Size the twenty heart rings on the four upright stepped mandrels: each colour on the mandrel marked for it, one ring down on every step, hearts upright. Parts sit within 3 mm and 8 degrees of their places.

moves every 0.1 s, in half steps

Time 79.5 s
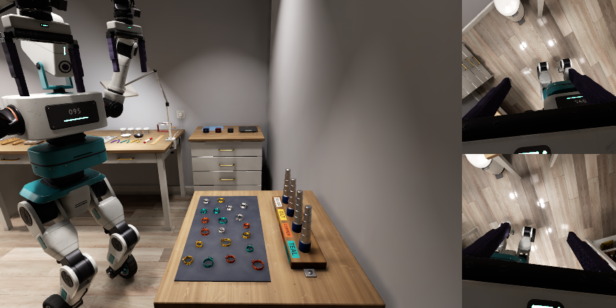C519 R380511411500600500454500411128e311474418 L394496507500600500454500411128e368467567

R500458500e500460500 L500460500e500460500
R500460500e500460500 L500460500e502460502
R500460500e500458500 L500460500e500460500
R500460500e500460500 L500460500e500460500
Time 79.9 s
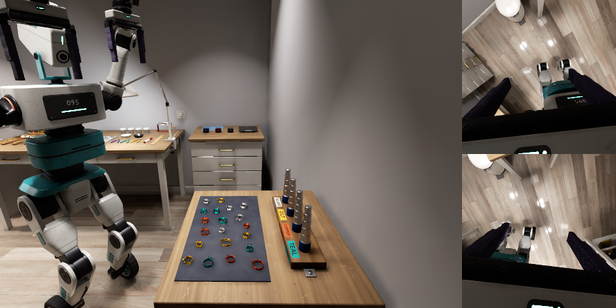C519 R380502411500600500455500411128e311465418 L394487507500600500454500411128e368458566

R500464500e498460498 L500464500e505462503
R500474500e493460495 L500474500e506462509
R500486500e495474497 L500486500e501476506
hold
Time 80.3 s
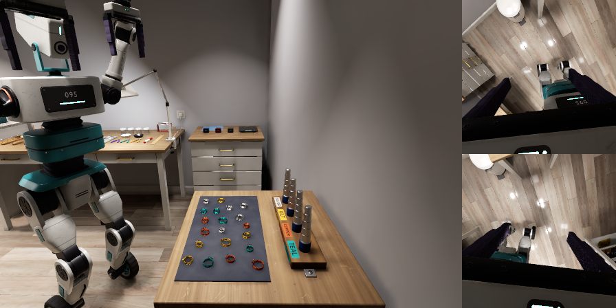C519 R380497411500600500455500411128e310457417 L394482507500600500454500411128e369450568

hold
hold
hold
B501500499
B507500496
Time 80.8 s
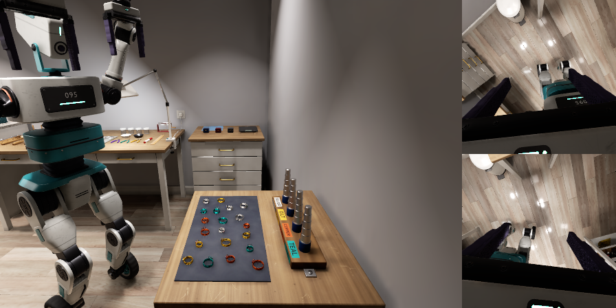C519 R380497411500600500454500411128e310457417 L394482507500600500454500411128e369451567

B518500491
B530500485
B540499479
B549499474
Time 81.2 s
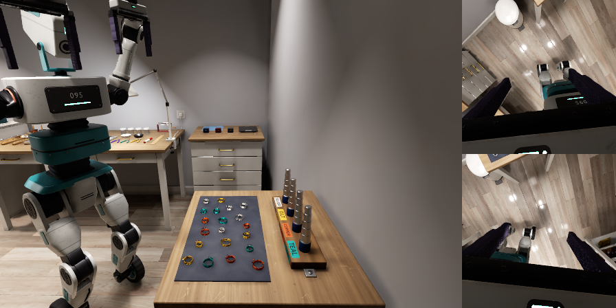C519 R387497400501600500450500414128e316457411 L407482495500600499449499414128e382451559

B556498471
B561498468
B563498467
B563498467
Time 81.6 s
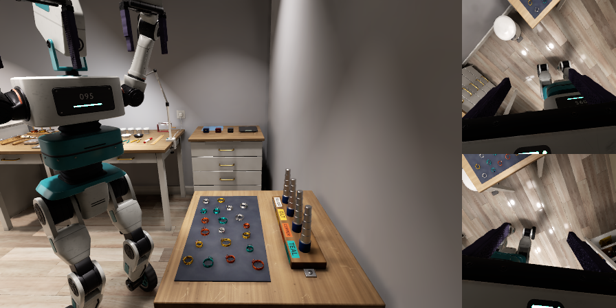C519 R398497381500600500442500418128e330457397 L426482474500600500442500418128e409451538

R498500500 B561498468
B557499470
B551499473
B543499477
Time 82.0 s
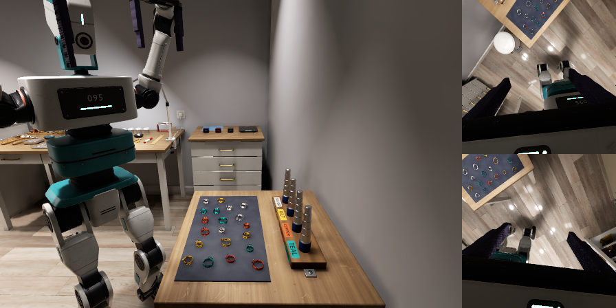C519 R409497358500600500434500425128e341457382 L446482447500600500434500425128e433451515

B533499482
R498498502 B522499488
B510500495
B503500503
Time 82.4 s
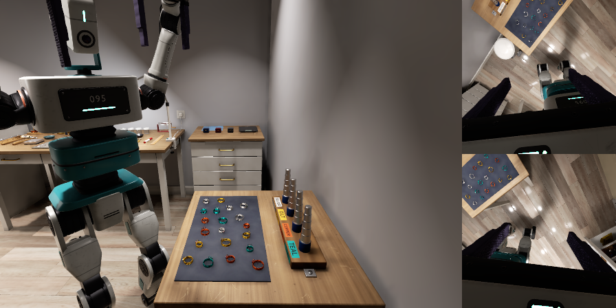C519 R411497350500600500432500427128e345457375 L451482438500600500432500427128e443451504

B504500515
B511500528
B517501540
R506502499 L508502499 B521501550
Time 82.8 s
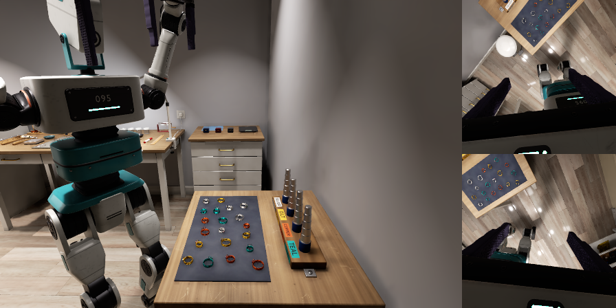C519 R426497353501600500440500420128e356457372 L457482444500600500439500420128e443451508

B524501559
R501498504 B527502567
B529502572
L502502502 B530502573
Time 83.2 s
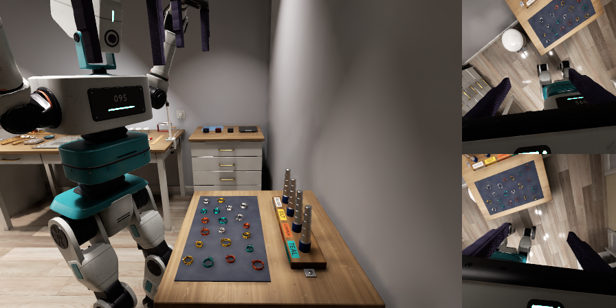C519 R459497362500600500458500409128e385457366 L470482458500600500457499410128e443451516

R502500500 B529502573
B528502571
B526502566
B523501559
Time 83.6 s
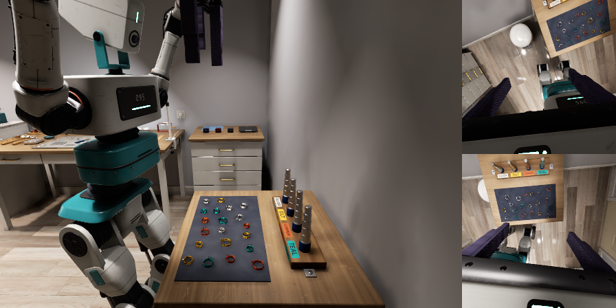C519 R490497378500600500478500402128e417457366 L480482474500600499478499403128e440451526

B520501550
B516501539
R498500498 B511500527
L500500498 B505500514
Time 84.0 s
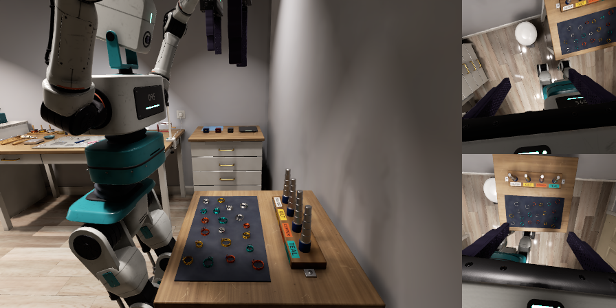C519 R503497388500600500488500401128e435457369 L483482482500600499488499401128e438451530

R495498497
L497498496
hold
R502502500
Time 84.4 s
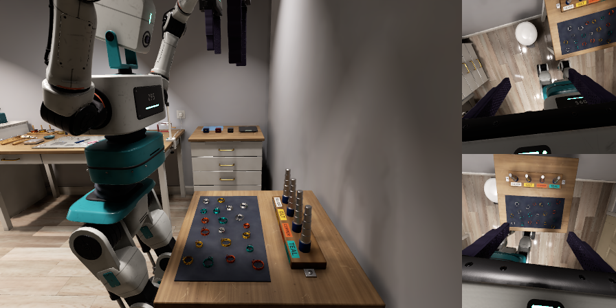C519 R503497388500600500489500401128e436457369 L483482482500600500488500401128e438451530

hold
hold
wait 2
R501504506502502500500
R504510513506502501500
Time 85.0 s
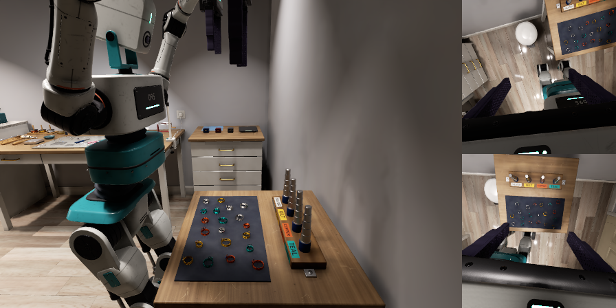C519 R503497388500600500488500401128e436457369 L483482482500600500488500401128e438451530

R506514521512504500500
R507520529518508499500
R507524541522510500500
R507524552527514503500
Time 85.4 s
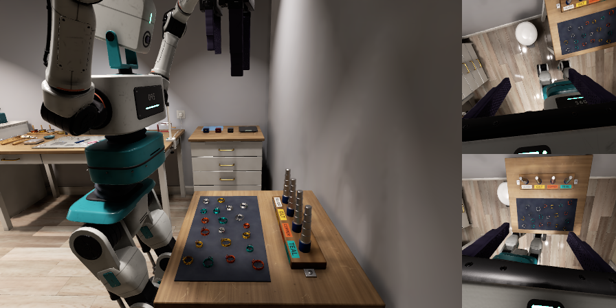C519 R505501394501599511484511402128e436459365 L483482482500600500488500401128e438451530

R507524562532518506500
R505522570538520507500
R500516577543524511500
R495506584548528516500e506530454
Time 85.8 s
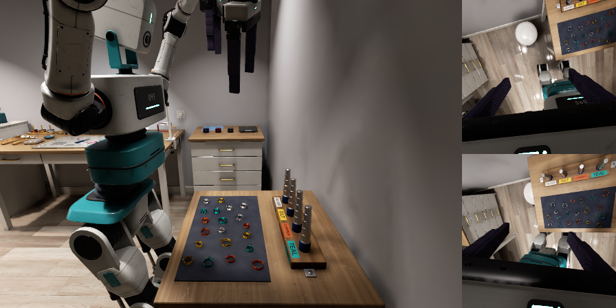C519 R506506410499592540466537414128e438463359 L483482482500600500488500401128e438451530

R490496589551532523500e508536452
R486482590554536531500e503538451
R483466586558538538500e501540449
R480450581561540546500e497544448
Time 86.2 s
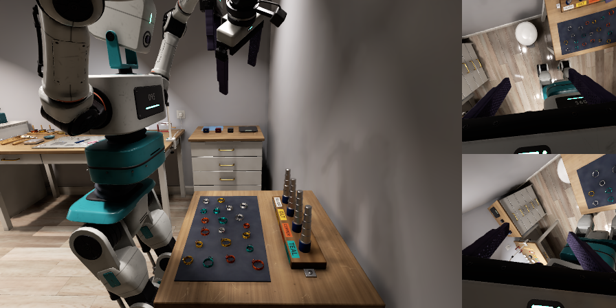C519 R503504428497572569440554441128e439471348 L483482482500600499488499401128e438450530

R480436569563540556500e494548446
R481422554563540568500e492552447
R487412539565538576500e488554447
R496406521566536584500e483556450
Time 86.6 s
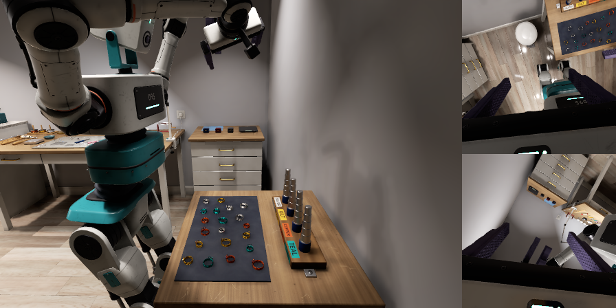C519 R499486443500525597404528493128e437482337 L483482482500600500488500401128e438450530

R508406501566534594500e479556453
R523414482565530598500e478554457
R539428469562528596500e479550463
R554450462558530593500
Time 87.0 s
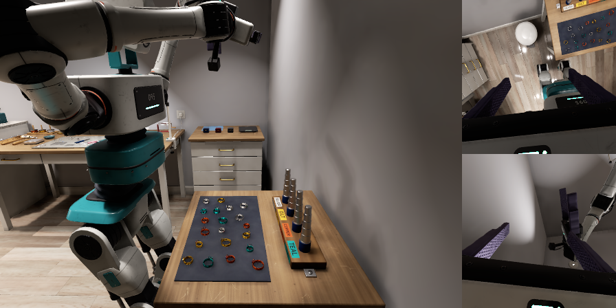C519 R504468440523484596412454513128e432493328 L483482482500600500488500401128e438451530

R567476457552530586500
R577500455545532579500
R583524454534534575500
R581546455527536570500
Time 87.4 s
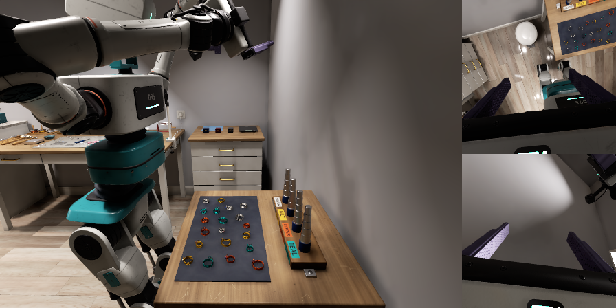C519 R520467430558479579460408505128e429497325 L483482482500600500488500401128e438451530

R573564456520536565500e507500503
R564584458512536565500e509494506
R550596460506536564500e512490510
R534608461502534565500e514490510
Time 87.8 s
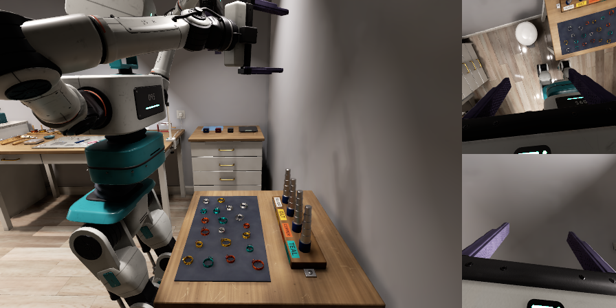C519 R534485421581507558510401497128e431496326 L483482482500600500488500401128e438451530

R518616462499532563500e516490511
R499622464499530563500e519492513
R484624466497530564500e523496514
R470620469495528562500e527498515
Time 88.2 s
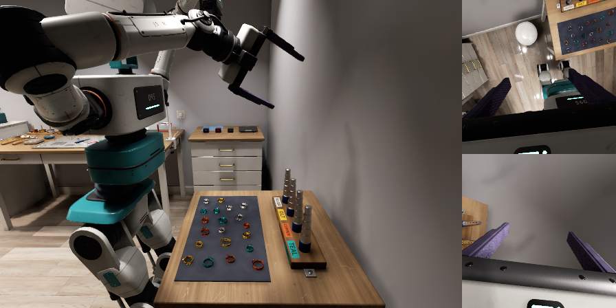C519 R534511413579547539555417489128e435495329 L483482482500600500488500401128e438451530

R458616471493524560500e527502515
R448608473492522558500e530506517
R442598474490522555500e531508517
R437586477489520551500e531510517
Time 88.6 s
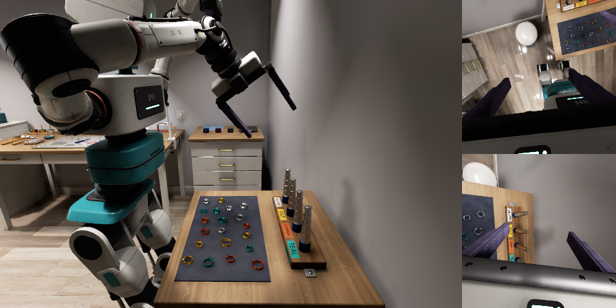C519 R525533408560576525580443482128e441496332 L483482482500600500488500401128e438451530

R435574479490518548500e530512517
R436564481490516545500e528514517
R438552483489514541500e528514517
R442542484488512537500e525514516
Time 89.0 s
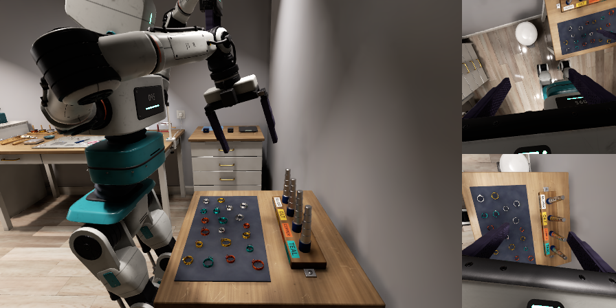C519 R509550403528595511593476472128e447499335 L483482482500600500488500401128e438451530

R448532485490510532500e523514514
R453524488491508528500e518512511
R461518489492506522500e514510510
R468514492493504518500e512510508
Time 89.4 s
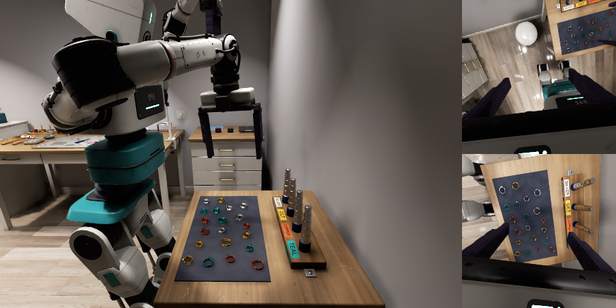C519 R499556400508600503594494467128e451502337 L483482482500600500488500401128e438451530

R475510494495504515500e509506506
R485506495496502509500e507504505
R491504497497500505500
hold
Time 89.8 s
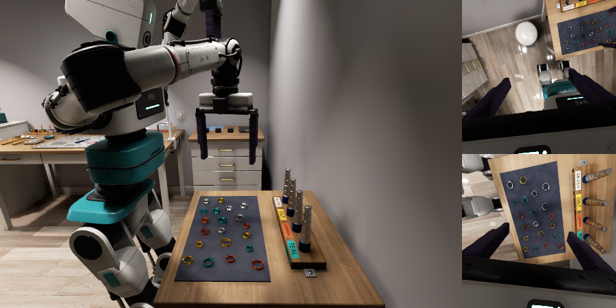C519 R495557399500600500594500466128e452503338 L483482482500600500488500401128e438451530

hold
R507516505500500500460 L502500514
R512536510500500500460 L503500526e488500512
R517564515500500500460 L504500532e482498511
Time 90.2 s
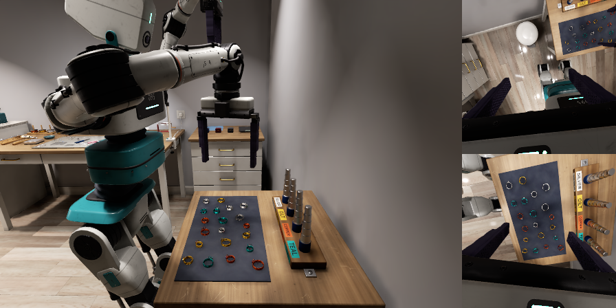C519 R496561400500600500594500466128e454505339 L483482485500600500488500401128e437451532

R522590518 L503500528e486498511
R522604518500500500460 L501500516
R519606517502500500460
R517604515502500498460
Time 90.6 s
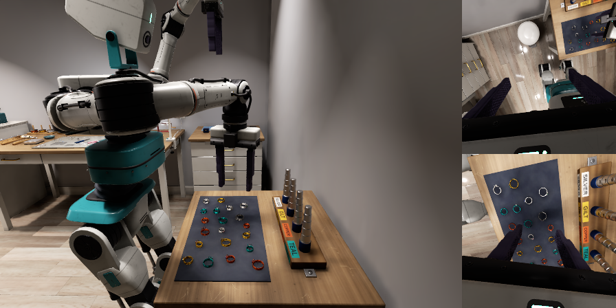C519 R500583404499600500594501466062e459515342 L484482489500600499488499401128e435451534

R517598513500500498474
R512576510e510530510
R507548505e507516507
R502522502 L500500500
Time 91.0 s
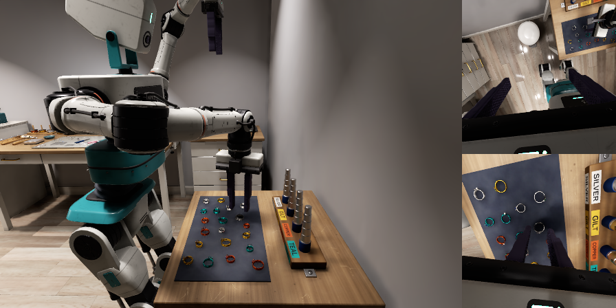C519 R503600406499600499594500466036e462522345 L484482489500600500488500401128e435451533

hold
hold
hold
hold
